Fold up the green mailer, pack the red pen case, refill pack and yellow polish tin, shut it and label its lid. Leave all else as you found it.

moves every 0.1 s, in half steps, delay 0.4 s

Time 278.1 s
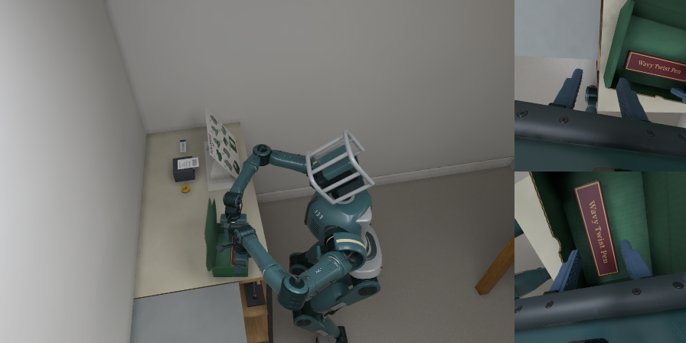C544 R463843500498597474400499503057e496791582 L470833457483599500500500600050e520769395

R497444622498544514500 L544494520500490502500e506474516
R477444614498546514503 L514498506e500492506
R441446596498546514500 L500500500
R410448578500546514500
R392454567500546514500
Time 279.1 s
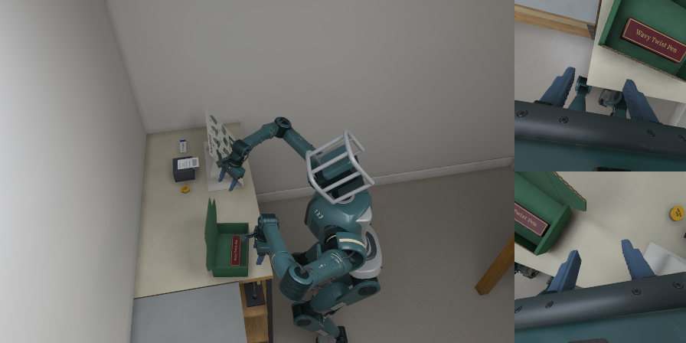C544 R449809552459590487432479570060e519779614 L489830467479598496484500599070e522761398

R409472594498544516500e476492466
R428482590498538514500
R462492554
R488500514502506504500
R498500498
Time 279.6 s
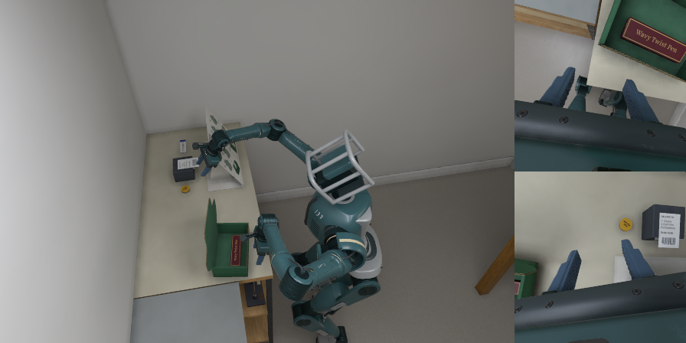C544 R423799567448585502463475589060e511775604 L489830467479598496484500599070e522761398

hold
hold
hold
R498500496
hold
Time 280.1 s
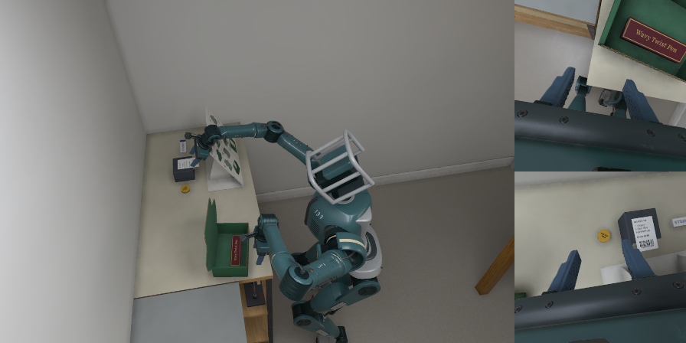C544 R411796581443581513485474595060e509775601 L489830467479598496484500599070e522761398

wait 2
E496500
E478501
E447503
E412505
E381506
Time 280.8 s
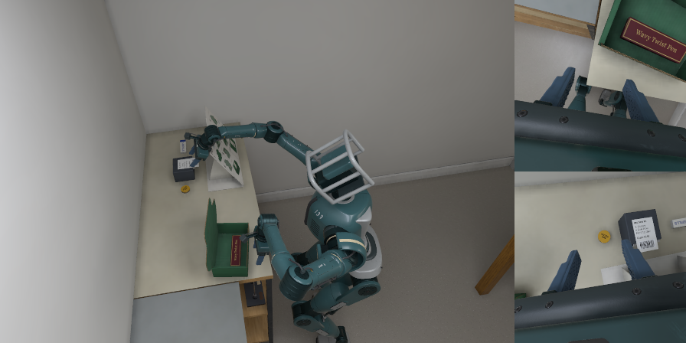C544 R411796581443581513484474595060e509774600 L489830467479598496484500599070e522761398

E360507
E352508
E357508
E375507
E405505
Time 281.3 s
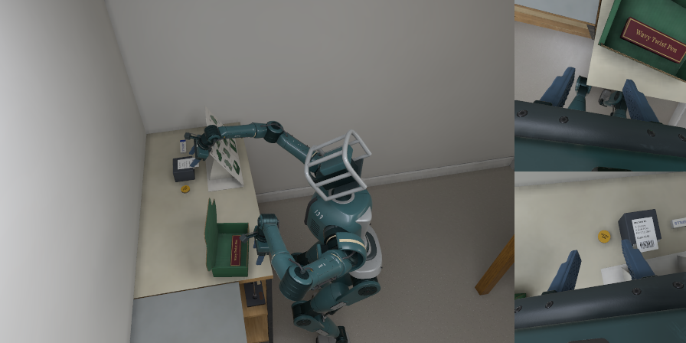C544 R411796581443581513484474595060e509774600 L489830467479598496484500599070e522761398

E442503
hold
hold
hold
hold
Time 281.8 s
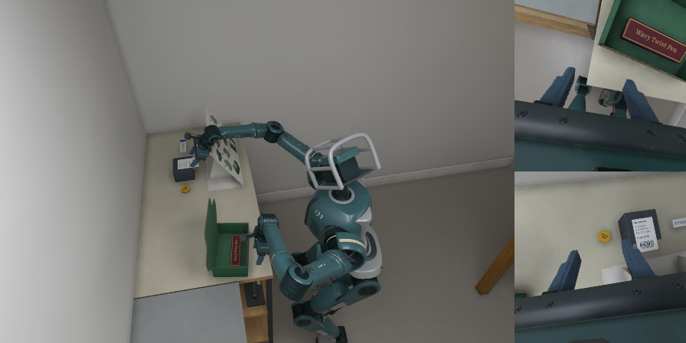C544 R411796581443581513484474595060e509774601 L489830467479598496484500599070e522761398

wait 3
R500494500e500494500 L500494500e499492502
R500484500e500482500 L500482500e499480502
R500470500e500468500 L500468500e499468502
R500458500e500458500 L500458500e500460500
R500446500e499452497 L500448500e502454501
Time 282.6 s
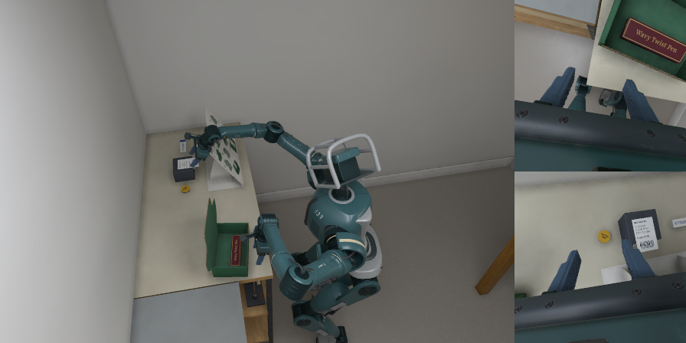C544 R411796581443581513484474595060e509774601 L489830467479598496484500599070e522761398

R500444500e500452496 L500446500e503452499
R500448500e499452497 L500448500e502454501
R500454500e500454500 L500454500e500454500
R500456500e500454500 L500456500e499454502
R500458500e500456500 L500458500e499456502
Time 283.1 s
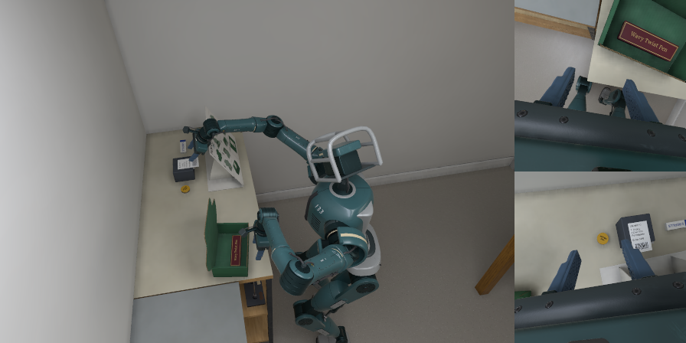C544 R411786581443581513484474595060e509766600 L489820467479598496484500599070e522753398

R500458500e500458500 L500458500e500456500
R500458500e500458500 L500458500e500456500
R500458500e500458500 L500458500e500456500
R500458500e500456500 L500456500e500458500
R500456500e500456500 L500456500e500458500
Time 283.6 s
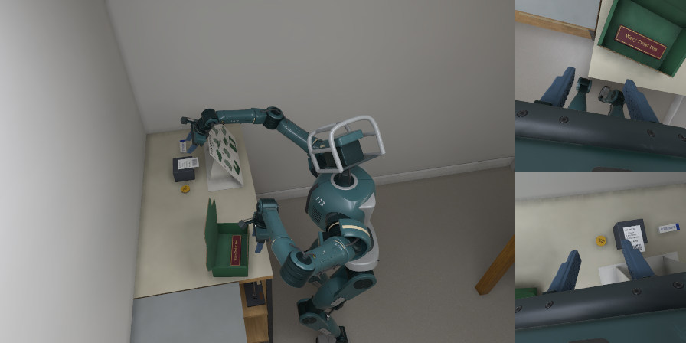C544 R411774581443581513484474595060e509754600 L489808467479598496484500599070e522741398

R500456500e500458500 L500458500e500458500
R500460500e500460500 L501460498e500458500
R500466500e501460503 L500464500e497460501
R500474500e502464505 L500472500e495464502
R500484500 L500486500e496478503
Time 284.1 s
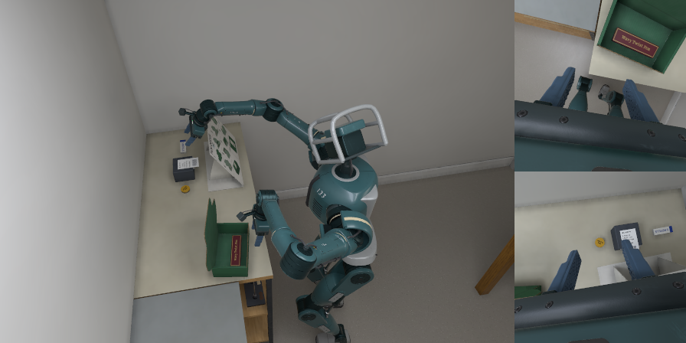C544 R411762580443581513484474595060e509743600 L489796467479598497484500599070e522729398

hold
L500500500
hold
hold
hold
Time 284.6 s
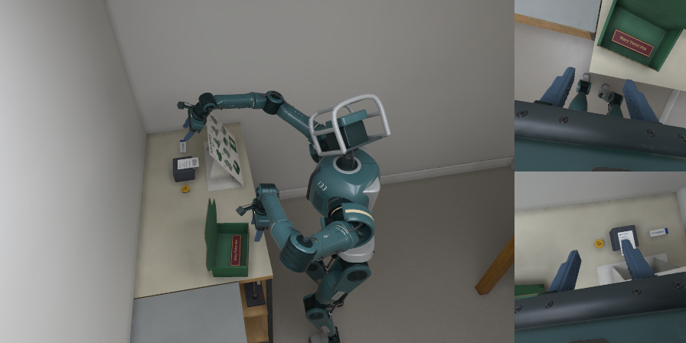C544 R411756580443581513484474595060e509733601 L489790467479598496484500599070e522720398

hold
B499498503
B497495506
B496492510
B495489513
B493487517
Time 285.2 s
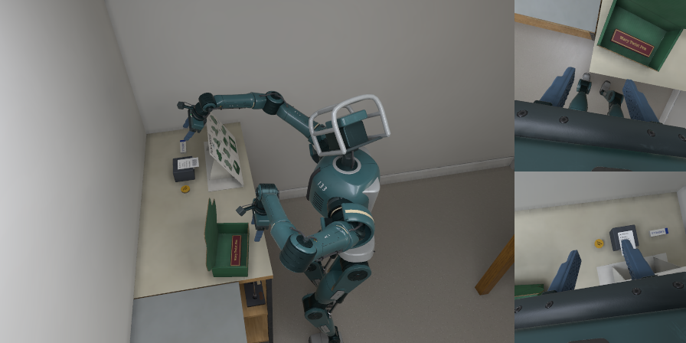C544 R411756580443581513484474595060e509734600 L489789467479598496484500599070e522720398

B492485520
B491483522
B490480525
B489478528
B488476531
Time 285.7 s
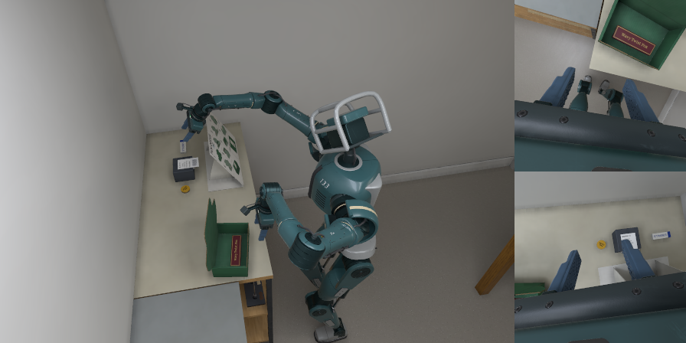C544 R410756578442581510480474594060e507734602 L493790468480598496480500598070e528720400

B487474534
B485471537
B485469539
B484468541
B483466543
